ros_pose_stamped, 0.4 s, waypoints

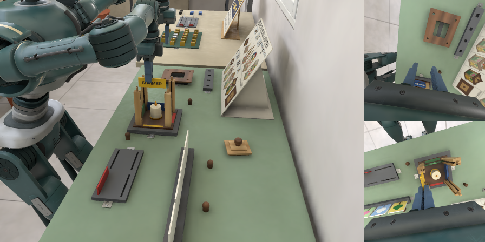R 354 21 193, -2 0 -100, 0 100 0, 3. L 342 336 215, 0 0 -100, 100 1 0, 34. Base. Camera 564 -963 621, -9 86 -51, 99 11 1
right_pose: {position: {x: 0.3536, y: 0.0208, z: 0.1929}, orientation: {x: -0.002, y: -1.000, z: -0.001, w: 0.008}}
right_gripper: {position: 0.0029}
left_pose: {position: {x: 0.3421, y: 0.3360, z: 0.2151}, orientation: {x: -0.705, y: -0.709, z: -0.001, w: 0.000}}
left_gripper: {position: 0.0337}
base: {forward: 0.0000, left: 0.0000, turn_left: 0.000}

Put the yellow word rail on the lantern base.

right_pose: {position: {x: 0.3525, y: 0.0209, z: 0.1812}, orientation: {x: -0.002, y: -1.000, z: -0.001, w: 0.008}}
right_gripper: {position: 0.0000}
left_pose: {position: {x: 0.3422, y: 0.3360, z: 0.2151}, orientation: {x: -0.705, y: -0.709, z: 0.000, w: 0.001}}
